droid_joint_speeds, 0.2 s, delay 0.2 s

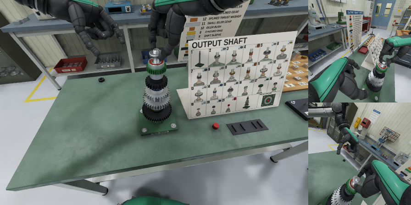R joints 114 43 -72 121 -103 64 -129, 468 35 304, 12 29 -95, 77 57 27, 12, tips 15 28 124, 15 65 125, 6 45 63, -10 43 56, -22 42 51. L joints 87 63 -44 102 114 -77 24, 499 167 301, -31 -53 -79, -87 50 1, 47, tips 15 -4 124, 15 -89 125, 7 -44 75, -10 -40 66, -22 -39 59. Torso joints 155. Base. Camera 192 10 430, 66 9 -75, 11 -99 -3

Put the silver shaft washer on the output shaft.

[-0.05, 0.01, -0.03, 0.03, -0.07, -0.04, 0.02, 1.00, 0.000, 0.000, 0.000, 0.000, 0.000, 0.000, 0.000, 0.000, 0.000, 0.000, 0.000, 0.000, 0.000, 0.000, 0.000, 0.00, 0.00, 0.00, -0.01, 0.00, 0.00, -0.01, 0.51, 0.000, 0.000, 0.000, 0.000, 0.000, 0.000, 0.000, 0.000, 0.000, 0.000, 0.000, 0.000, 0.000, 0.000, 0.000, 0.000, 0.000, 0.000, 0.00]
